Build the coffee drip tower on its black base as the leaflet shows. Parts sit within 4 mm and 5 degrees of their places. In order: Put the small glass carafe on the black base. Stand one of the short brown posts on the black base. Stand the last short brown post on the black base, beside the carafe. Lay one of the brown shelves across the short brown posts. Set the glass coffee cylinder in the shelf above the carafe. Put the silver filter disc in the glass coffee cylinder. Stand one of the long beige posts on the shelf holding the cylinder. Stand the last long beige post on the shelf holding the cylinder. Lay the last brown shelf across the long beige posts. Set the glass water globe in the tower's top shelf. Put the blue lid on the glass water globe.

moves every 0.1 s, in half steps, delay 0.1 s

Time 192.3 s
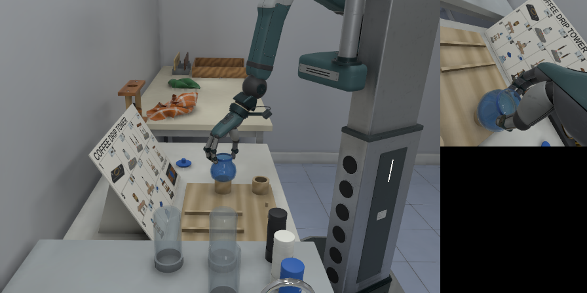C522 R502620522500600500412500452049t515513625i523577625m506577625e550483553

Rt501522497i500493499m500493498
Rt501523496i499491498m500491497
Rt501523496i499488498m500488497
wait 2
R500478500
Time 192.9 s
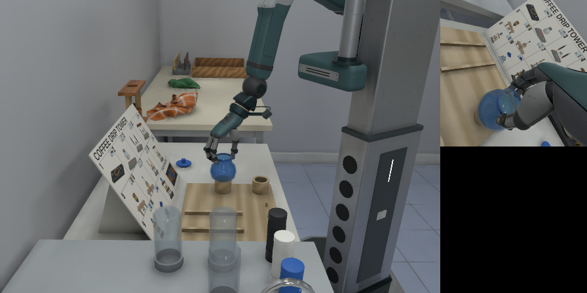C522 R502620522500600500412500452046t515515625i524576625m506577625e550483553

R500456500
R498442502
R497438506500502500500
R481434521500506500500
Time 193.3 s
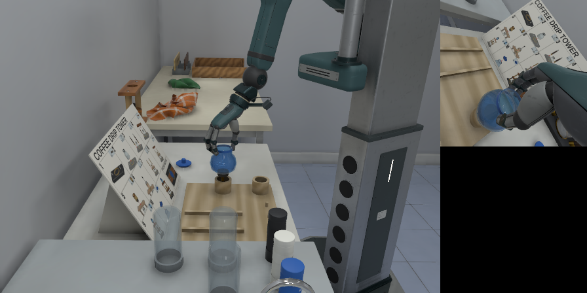C522 R502611522500600500412500452046t515515625i524576625m506577625e553478554

R465432539500510500500
R449430553500514500500
R441428560500516500500
R436428565500518500500
